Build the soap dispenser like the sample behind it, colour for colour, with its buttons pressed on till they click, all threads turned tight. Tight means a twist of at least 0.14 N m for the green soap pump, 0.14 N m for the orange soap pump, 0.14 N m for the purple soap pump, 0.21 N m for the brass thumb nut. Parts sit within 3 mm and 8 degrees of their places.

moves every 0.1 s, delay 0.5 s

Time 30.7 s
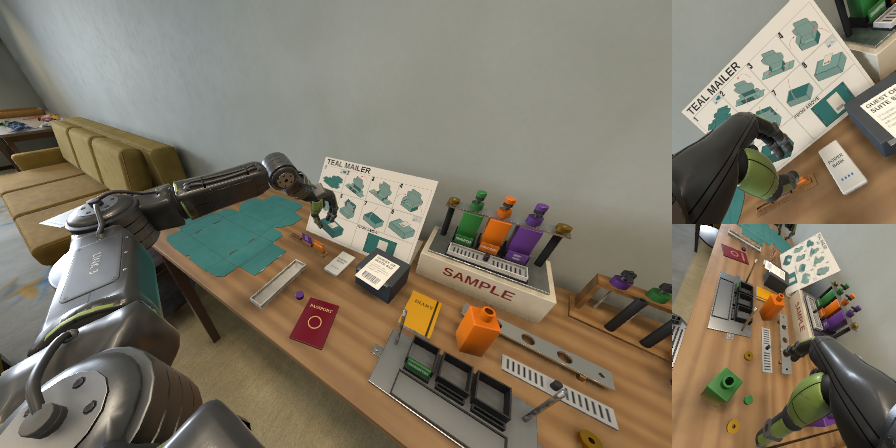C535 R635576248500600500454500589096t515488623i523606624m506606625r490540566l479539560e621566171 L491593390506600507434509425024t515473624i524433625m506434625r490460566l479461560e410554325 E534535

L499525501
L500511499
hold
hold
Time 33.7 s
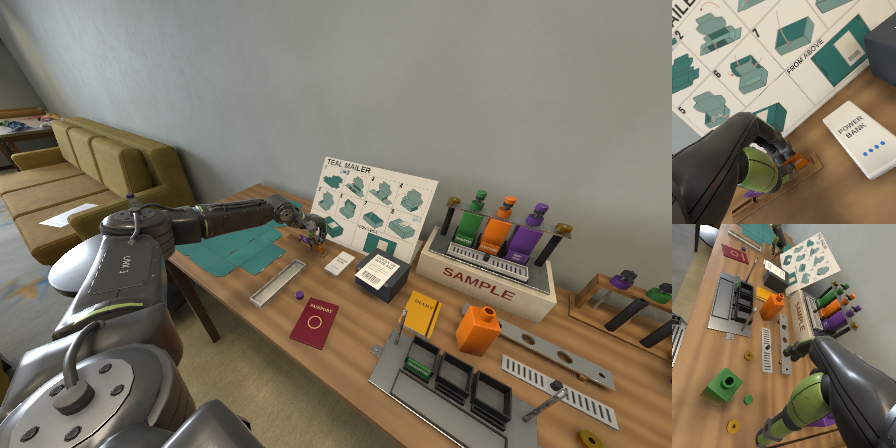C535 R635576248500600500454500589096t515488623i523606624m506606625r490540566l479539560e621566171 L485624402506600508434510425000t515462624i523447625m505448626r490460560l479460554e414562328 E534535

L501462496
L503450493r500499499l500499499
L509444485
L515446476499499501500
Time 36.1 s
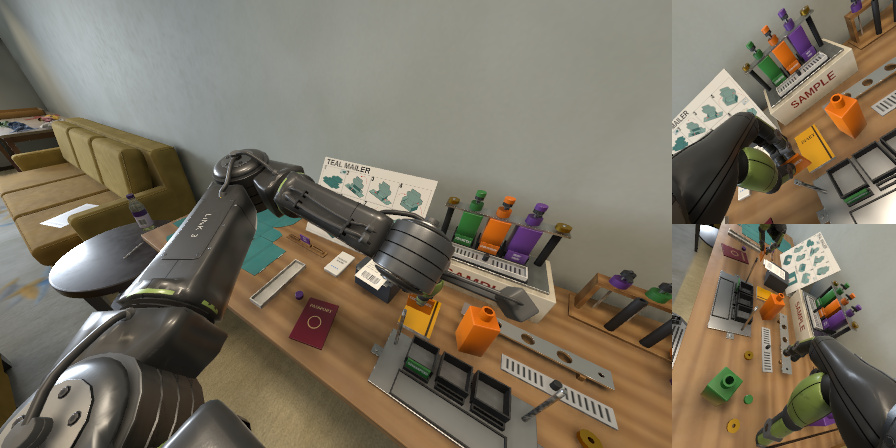C535 R635576248500600500454500589096t515488623i523606624m506606625r490540566l479539560e621566171 L543587313505600508442510419000t515462624i523447625m505448626r490457556l478458551e463540339 E534535

L503541493
L500527498e507515497
L499513500
hold
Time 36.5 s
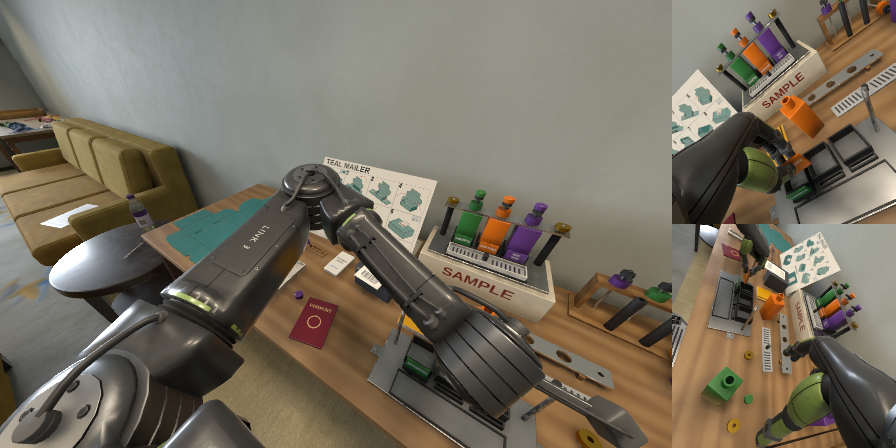C535 R635576248500600500454500589096t515488623i523606624m506606625r490540566l479539560e621566172 L553600297505599509443510418000t515462624i523447625m505448626r490457556l478458551e490544333 E534535

hold
hold
hold
hold
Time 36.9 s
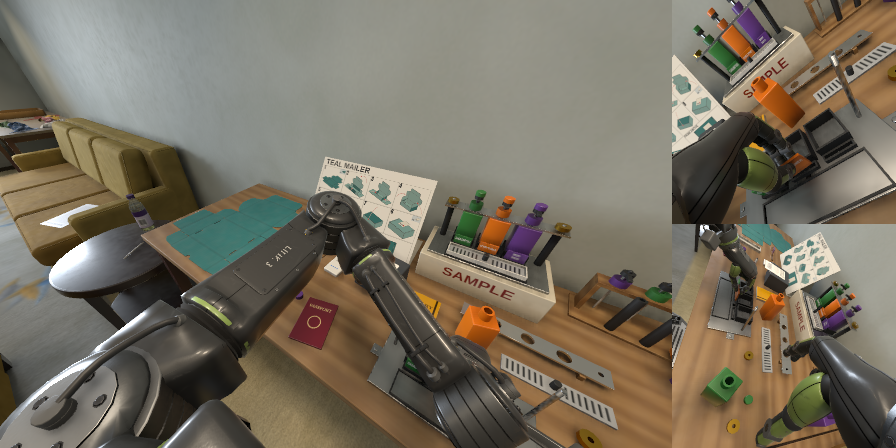C535 R634576248500600500454500589096t515488623i523606624m506606625r490540566l479539560e621566172 L556618293506599509444510418000t515462624i523447625m505448626r490457556l478458551e497555330 E534535

L498499500
hold
L498499500
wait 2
L499500500500502500500
L500501501500504500500
L500502501500505500500
L500502501500505500500
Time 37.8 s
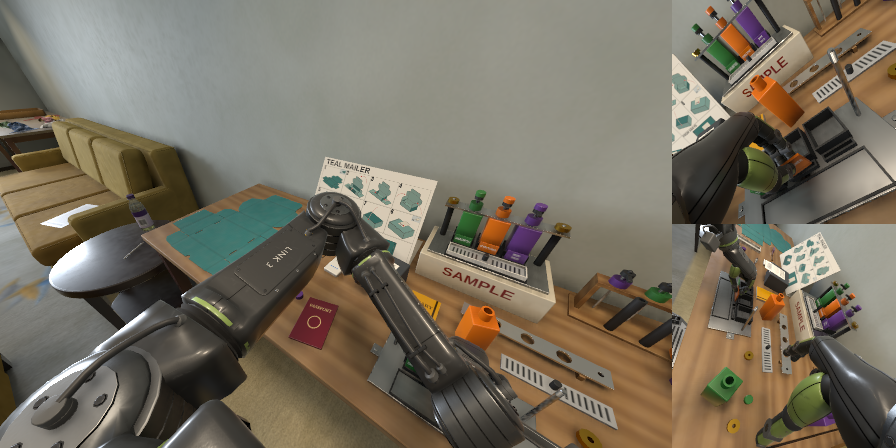C535 R634576248500600500454500589096t515488623i523606624m506606625r490540566l479539560e621566172 L556619293506599509444510418000t515462624i523447625m505448626r490457556l478458551e497556330 E534535

hold
hold
Lt499486495
hold
hold
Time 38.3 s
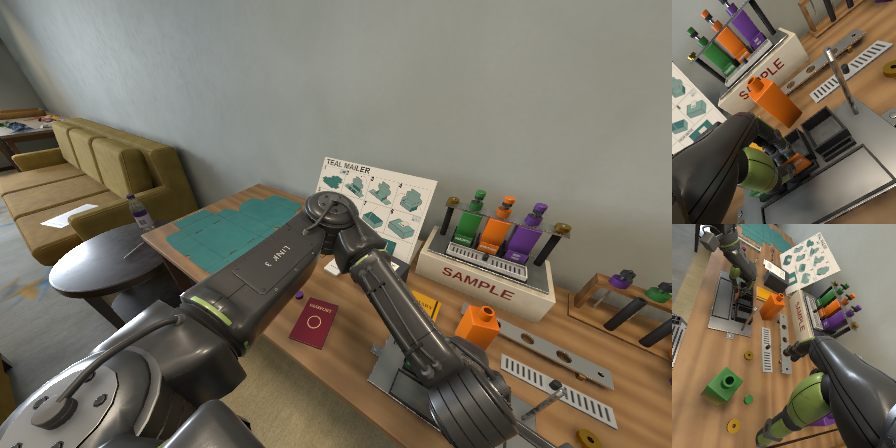C535 R634576248500600500454500589096t515488623i523606624m506606625r490540566l479539560e621566172 L556620294506599508440510420000t515462624i523447625m505448626r490457556l478458551e496556331 E534535

L498501499500501499500
L498503499
L499506500
L499507500
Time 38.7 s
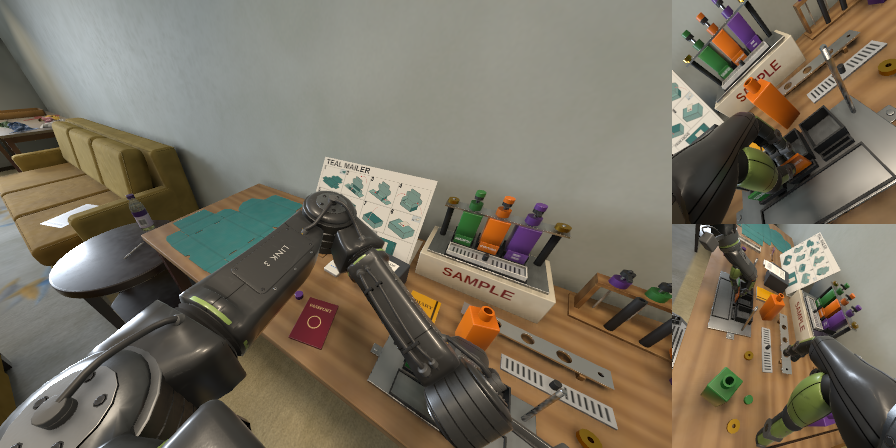C535 R634576248500600500454500589096t515488623i523606624m506606625r490540566l479539560e621566172 L556620294506599508438510422000t515462624i523447625m505448626r490457556l478458551e495556331 E534535

hold
L499500500
hold
hold
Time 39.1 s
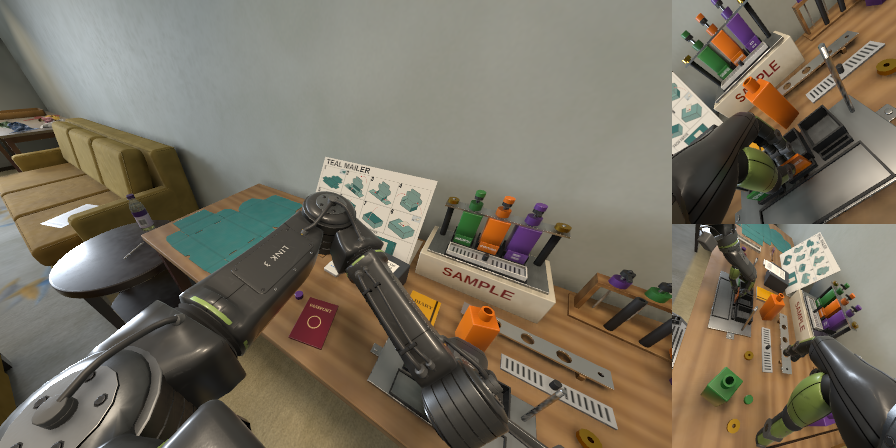C535 R634576248500600500454500589096t515488623i523606624m506606625r490540566l479539560e621566172 L556621294507599508438511422000t514462624i523447625m505448626r490457556l478458551e495556331 E534535

Lt500493498i499503499m500504498
Lt501500500i500501500m500501500
Lt500502500i500498500m500498500
Lt500504500i500496500m500496500
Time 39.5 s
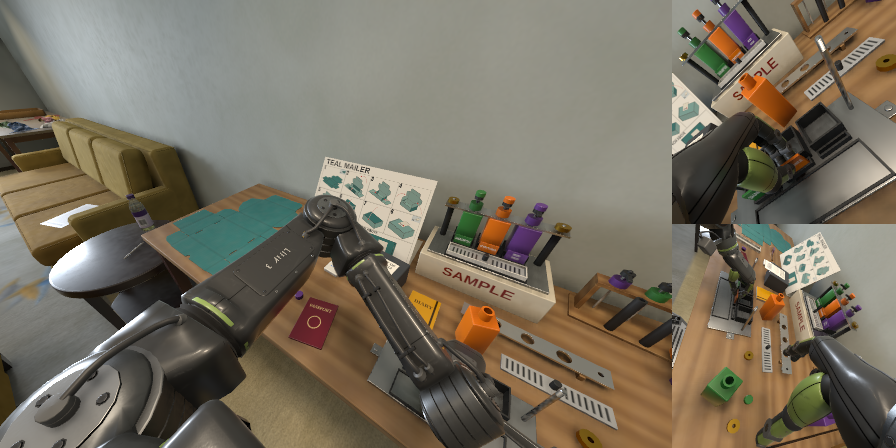C535 R635576248500600500454500589096t515488623i523606624m506606625r490540566l479539560e621566172 L556623294507599508438511422000t514462624i523447625m505448626r490457556l478458551e495558331 E534535

Lt500505500i500492500m500490500r500501502l500501501
Lm500492499r500501504l500501503
Lt500501500
Lm501499500r500501506l501501505
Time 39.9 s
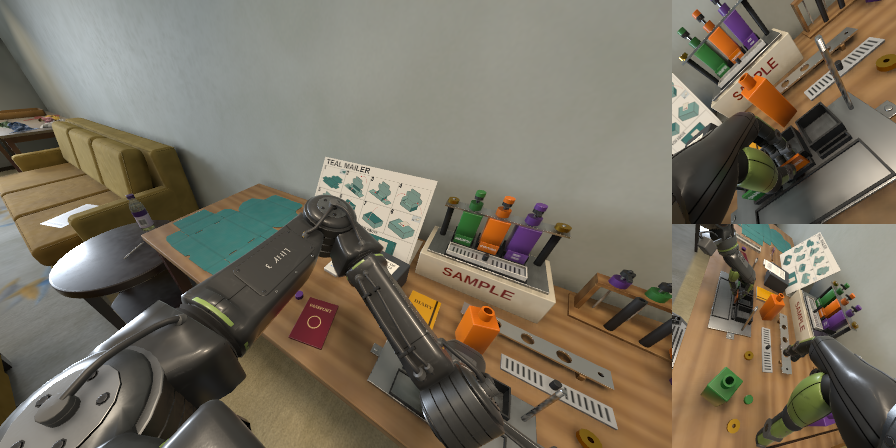C535 R635576248500600500454500589096t515488623i523606624m506606625r490540566l479539560e621566172 L556623294507599508438511422001t515463624i523447625m505448626r490457556l478458551e495558331 E534535

Lr500501505
Lr500501505l500500503
Lr500500502l500500502
Lr500500501
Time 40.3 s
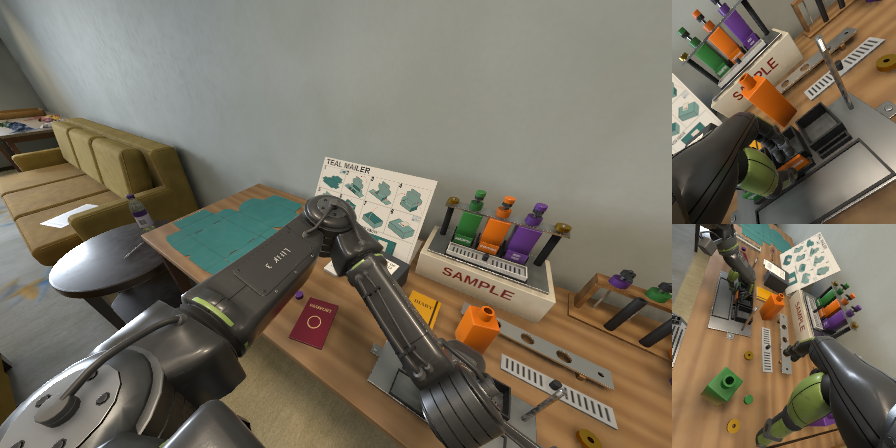C535 R635576248500600500454500589096t515488623i523606624m506606625r490540566l479539560e621566172 L556623294507599508438511422015t515468624i523439625m505439625r490458559l478459553e495558331 E534535

Lr500500501
Ll501501501
hold
hold
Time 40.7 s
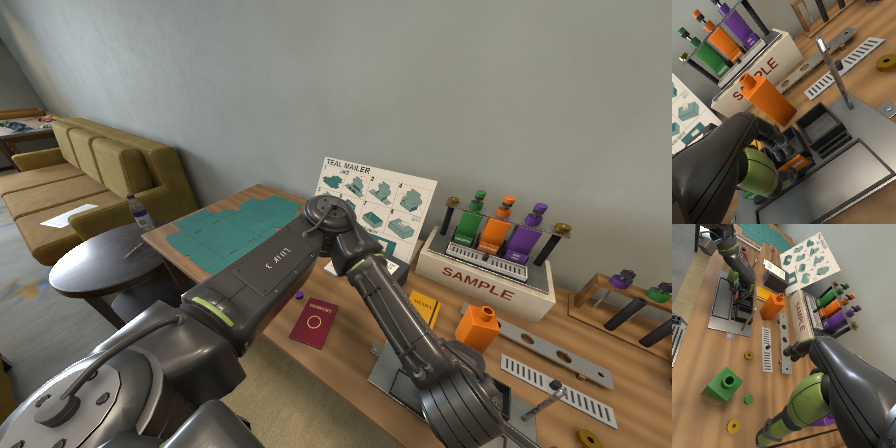C535 R635576248500600500454500589096t515488623i523606624m506606625r490540566l479539560e621566172 L556623294507599508438511422014t515468624i523438625m506438626r490460565l478460557e495558331 E534535

L499489499t500506500i500495500m500495500
L498477500e497484502
L495461505e490474504
L490451512e480470507
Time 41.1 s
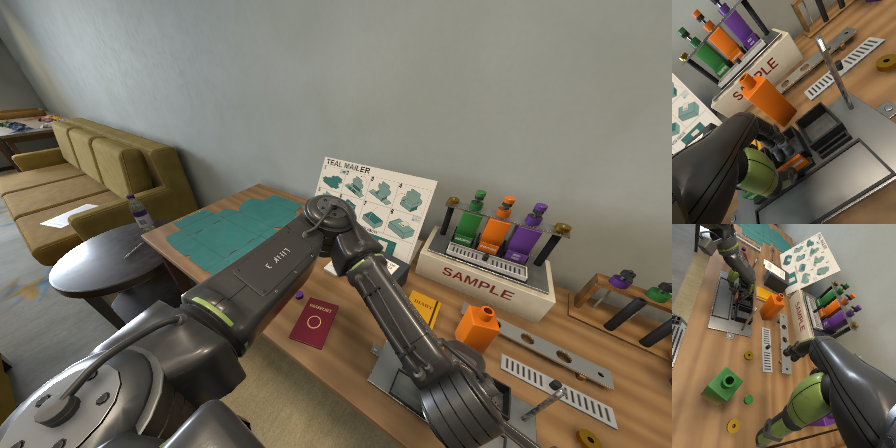C535 R635576248500600500454500589096t515488623i523606624m506606625r490540566l479539560e621566172 L556623294507599508438511422014t515468624i523438625m506439626r490460566l478461559e495558331 E534535

L482450523e463471513
L474457535e447474515
L468468543500501500500
L465478548
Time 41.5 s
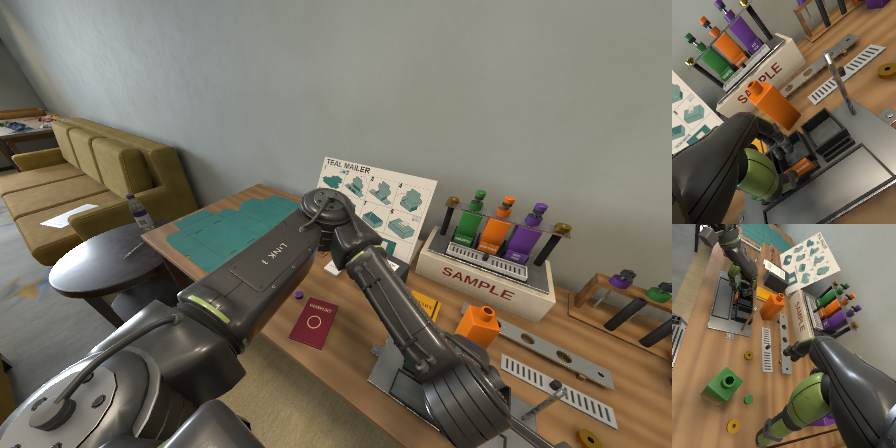C535 R634576248500600500454500589096t515488623i523606624m506606625r490540566l479539560e621566172 L556618294507599508438511422022t515472624i523435625m506435626r490460566l479461559e495555332 E534535

L463488551
L462494552500501500500e428507498
L462498551e432510492
L462499552500501500500e436513487
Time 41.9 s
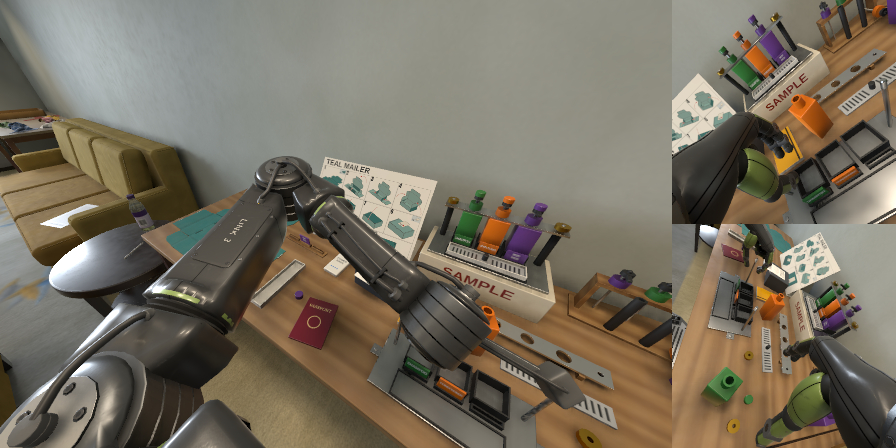C535 R634576248500600500454500589096t515488623i523606624m506606625r490540566l479539560e621566172 L547596306507599508438511423025t515473624i523434625m506434626r490460566l479461559e479542337 E534535

L461500552e443514483
L461499552e452512481
L462499552501501500500e461511481
L462499552e468510482
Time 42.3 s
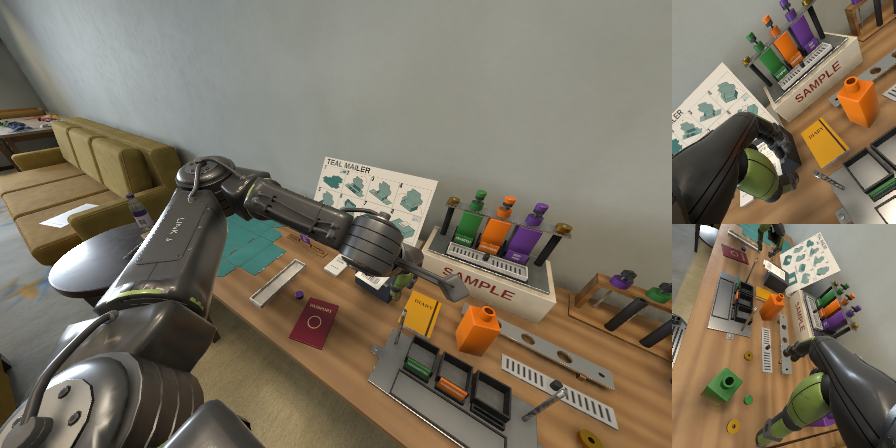C535 R635576248500600500454500589096t515488623i523606624m506606625r490540566l479539560e621566171 L532592328507599508436510424025t515473624i523434625m506434626r490460566l479461559e447543339 E534535

L462499552500501500500e474508484
L462499552e481505487
L462500552
L462501552501501500500
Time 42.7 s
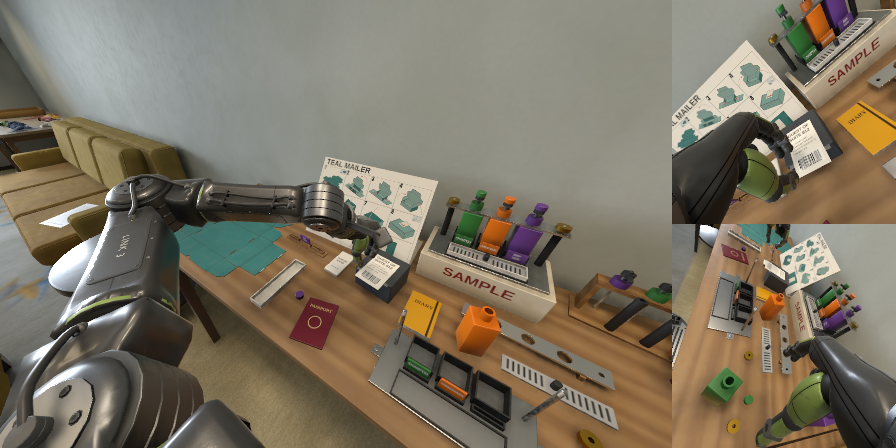C535 R635576248500600500454500589096t515488623i523606624m506606625r490540566l479539560e621566171 L516592351507600507436510424025t515473624i523434625m506434626r490460566l479461559e422549332 E534535

L462504552
L463509550501501501500
L466518547
L469528544
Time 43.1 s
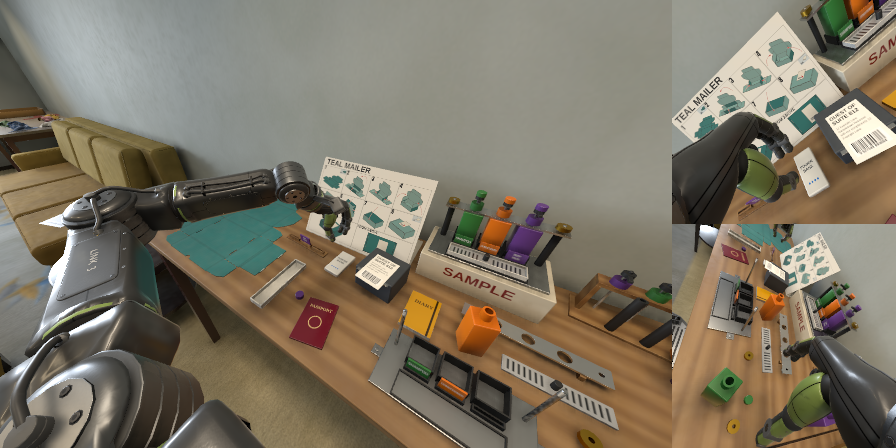C535 R635576248500600500454500589096t515488623i523606624m506606625r490540566l479539560e621566171 L499592375507600507435510425025t515473624i523434625m506434626r490460566l479461559e410552325 E534535

L475539534e511507508
L483545523501501500500e510508507
L490538512
L496526504
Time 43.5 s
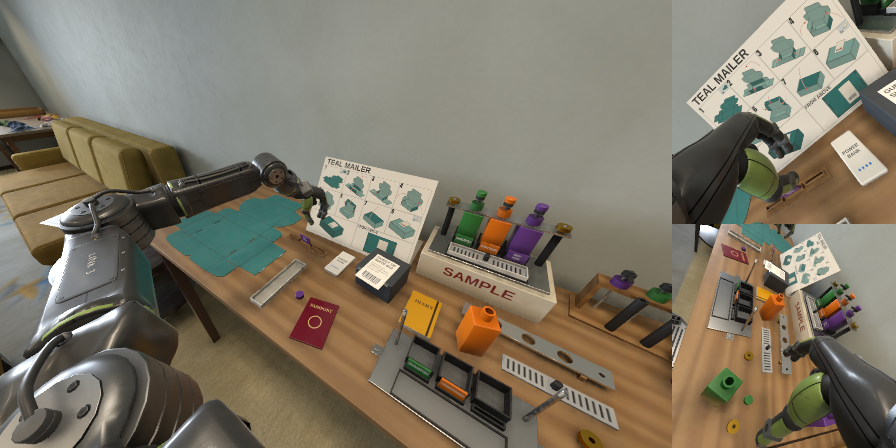C535 R635576248500600500454500589096t515488623i523606624m506606625r490540566l479539560e621566171 L483595397506600507433509426025t515473624i523434625m506434626r490460566l479461559e408554324 E534535

L498512500
L500503498
hold
hold
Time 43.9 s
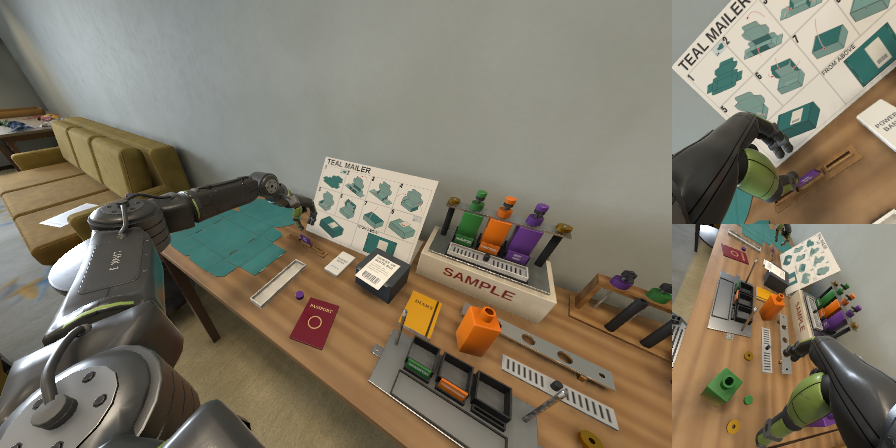C535 R635576248500600500454500589096t515488623i523606624m506606625r490540566l479539560e621566171 L474613411506600507433509427025t515473624i523434625m506434626r490460566l479461559e413557328 E534535

hold
hold
hold
L501498499
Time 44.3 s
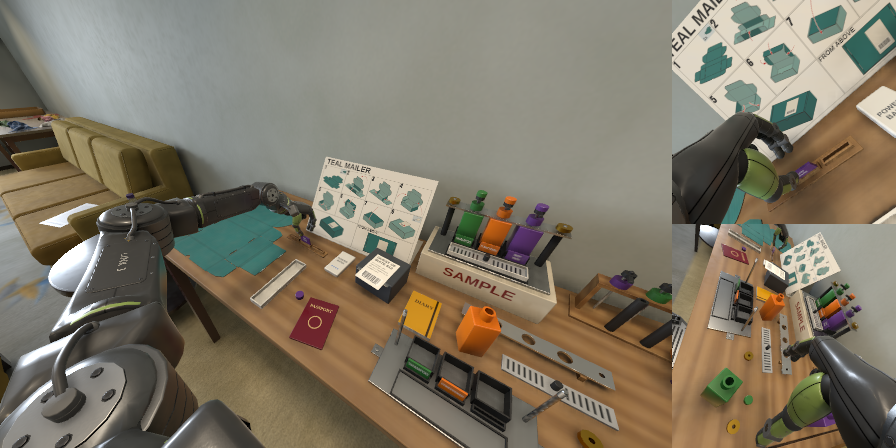C535 R635576248500600500454500589096t515488623i523606624m506606625r490540566l479539560e621566171 L473618411507600507433510427025t515473624i523434625m506434626r490460566l479461559e414560328 E534535

hold
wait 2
L497501497503498498500t500495500i500505500m500506500
L495504495505496496500
L493506493506495494500t500495500i500505500m500506500
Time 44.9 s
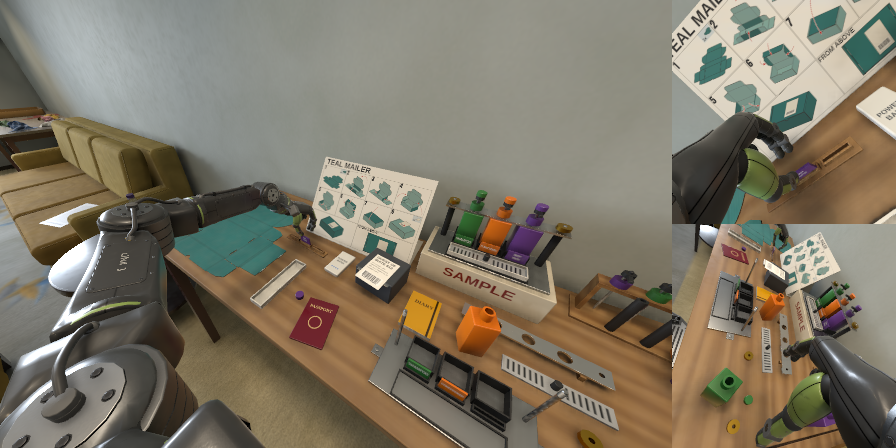C535 R635576248500600500454500589096t515488623i523606624m506606625r490540566l479539560e621566171 L474618411506600507433510427025t515473624i523434625m506434626r490460566l479461559e414560328 E534535

L495507494506496494500t500496500i500505500m500506499
L497510496504498496500t500496500i500505500m500506500
L500511499502499498500t500496500i500506500m500506500
L500507500t500496500i500506500m500505500
Lt500496500i500506499m500505499
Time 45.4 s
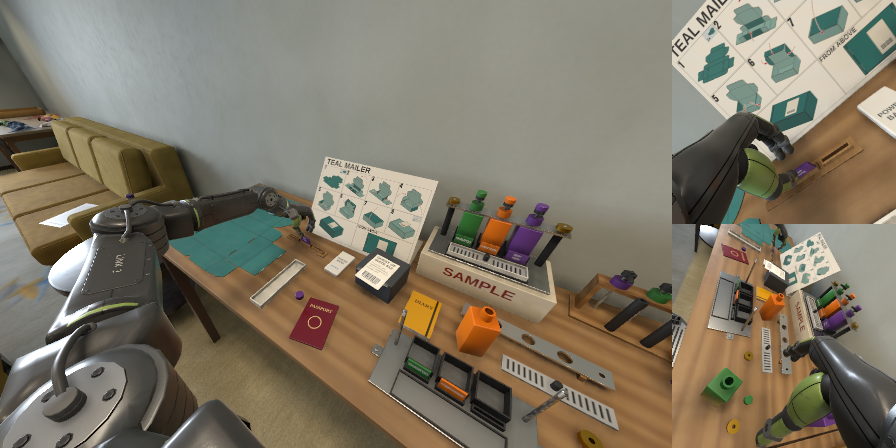C535 R635576248500600500454500589096t515488623i523606624m506606625r490540566l479539560e621566171 L473619410509599511435514425018t515470624i523437626m506438626r490460566l479461559e411560326 E534535

Lt500496500m500501499
Lt501495498m499503498r500500499
Lt501489496i499504498m499505497r500500497l500500498
Lt502485494i498507497m499508496
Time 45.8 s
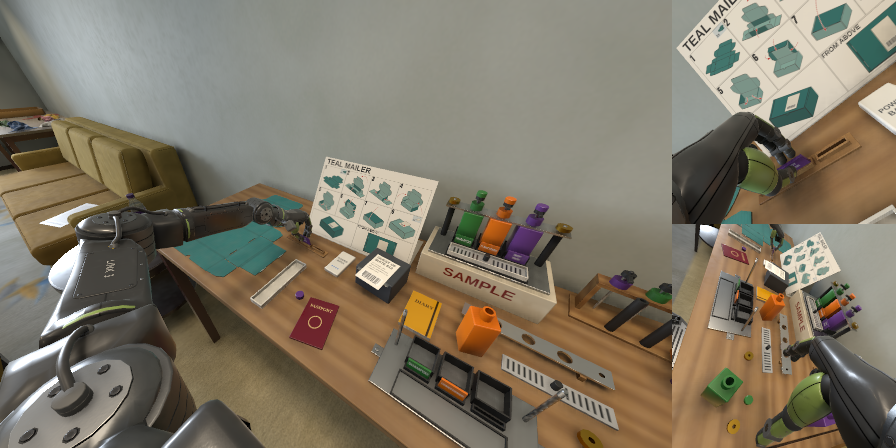C535 R635576248500600500454500589096t515488623i523606624m506606625r490540566l479539560e621566171 L472623409514597518439523424006t515465624i524443626m506445626r490460566l479461559e408561324 E534535

Lr500500497l501500497
L500499499i498507497r500500497
L500497499r500500497l501499497
L500490499r500500497
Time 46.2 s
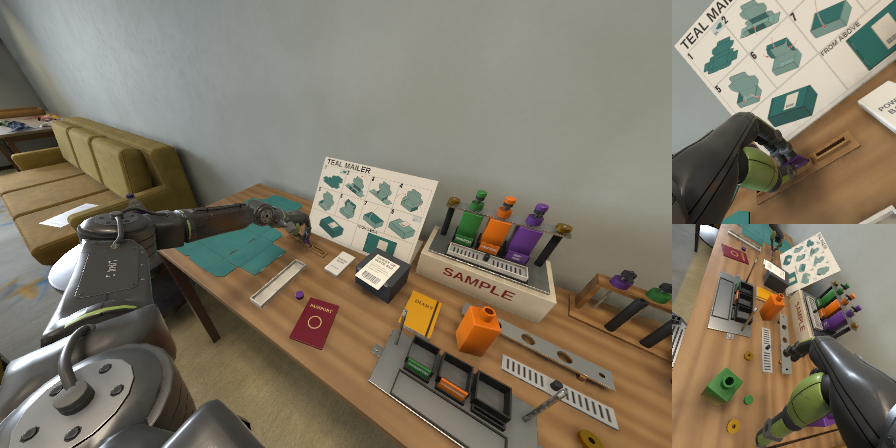C535 R635576248500600500454500589096t515488623i523606624m506606625r490540566l479539560e621566171 L472624410514597518439523424001t515463625i524447625m506447625r490460566l479461559e408562324 E534535

L500480499
L503465495t501486495r500499497l500500498
L508454489
L515452479499500501500
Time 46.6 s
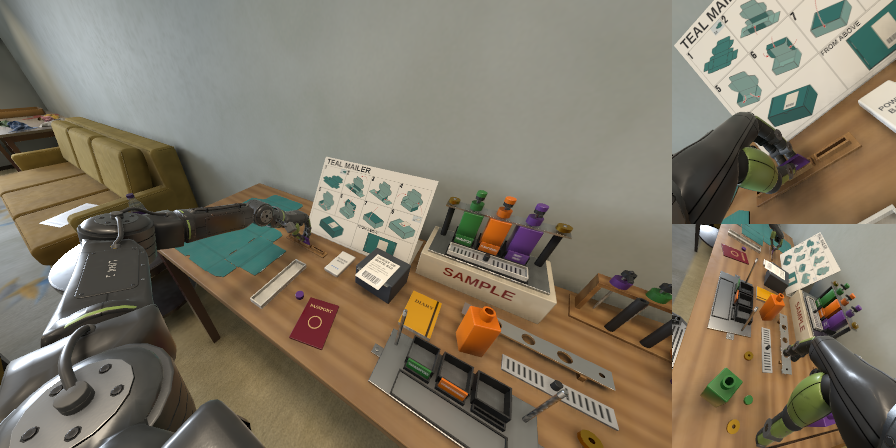C535 R635576248500600500454500589096t515488623i523606624m506606625r490540566l479539560e621566171 L472624410514597518440523424000t515462624i524447625m506448625r490460562l479461556e408562324 E534535

L523456469r499499498l500499499
L529463462499499501500
L533470458
L535477455498499500500r500499499l500499499
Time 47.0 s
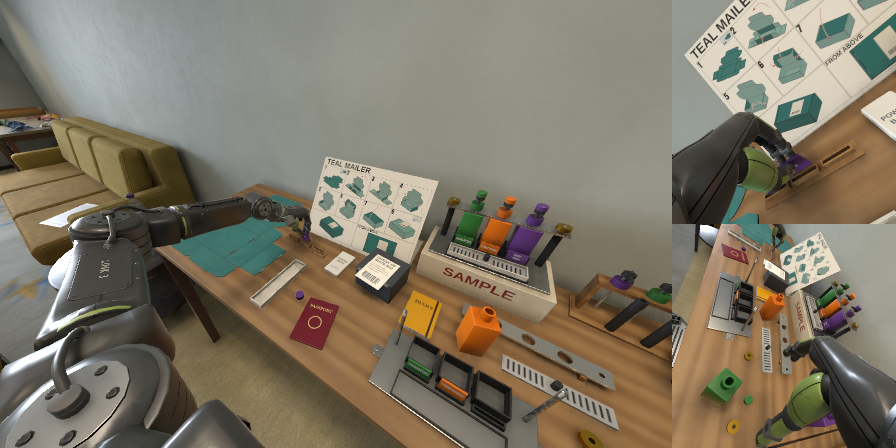C535 R635576248500600500454500589096t515488623i523606624m506606625r490540566l479539560e621566171 L472618409514597518439523424000t515462624i523448625m506448625r490460560l479460554e406560323 E534535

L536483454e507493505
L537487453498500501500e511490509
L537489452498500501500
L537492452498499501500
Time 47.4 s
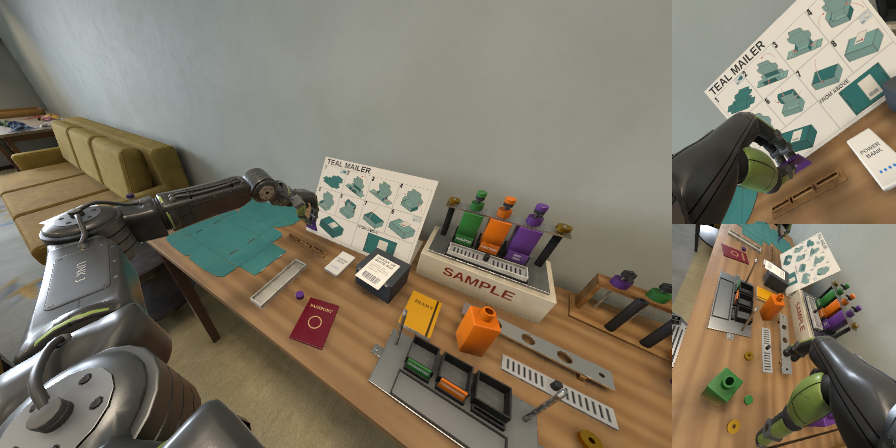C535 R635576248500600500454500589096t515488623i523606624m506606625r490540566l479539560e621566171 L482597397513598517440522423000t515462624i523448625m506448625r490458557l479459552e403557320 E534535

L537494452498499501500
L538496452
L537498452499499501500e540486521
L537499451498499501500e548483520
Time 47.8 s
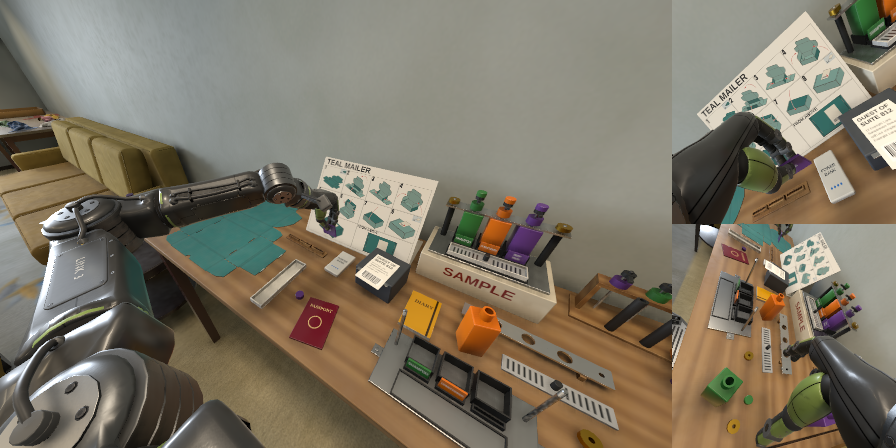C535 R635576248500600500454500589096t515488623i523606624m506606625r490540566l479539560e621566172 L498589377512598516440520422000t515462624i523448625m506448625r490458556l478458551e406553322 E534535

L537499452498499501500
L537501452
L537502452498500501500
L536504452498499501500e567488505
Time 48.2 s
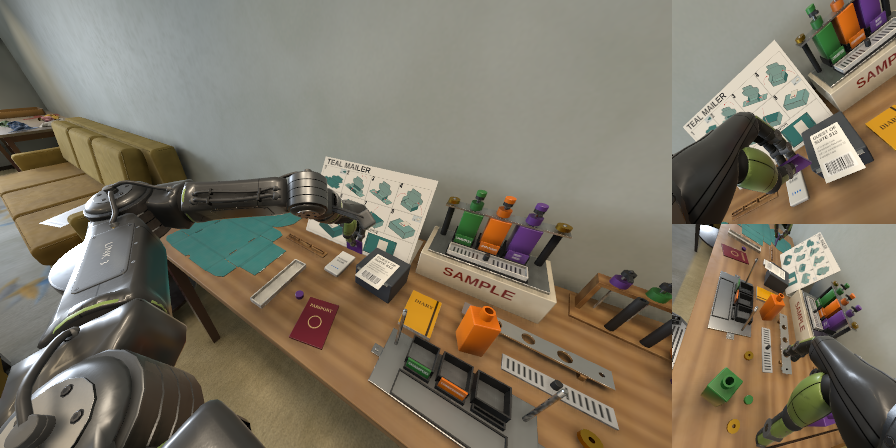C535 R635576248500600500454500589096t515488623i523606624m506606625r490540566l479539560e621566172 L512586358511598514441518421000t515462624i523448625m506448625r490458556l478458551e418550330 E534535

L536506452e570489498
L536508452499499501500e571494492
L535510452e569498486
L535514453498500500500e565503481
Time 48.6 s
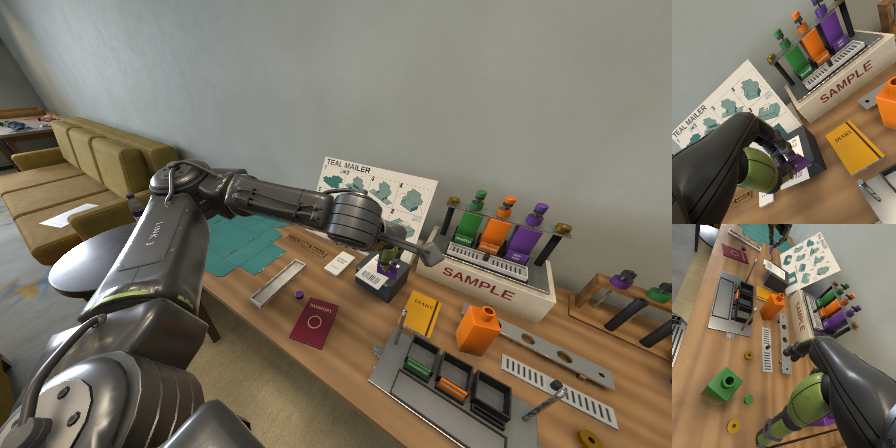C535 R635576248500600500454500589096t515488623i523606624m506606625r490540566l479539560e621566172 L531586334509599513442516420000t515462624i523448625m506448625r490458556l478458551e441544338 E534535

L534519455498500500500e561509477
L532525458e557514473
L528532461499499500500e550520473
L521538470e538532478
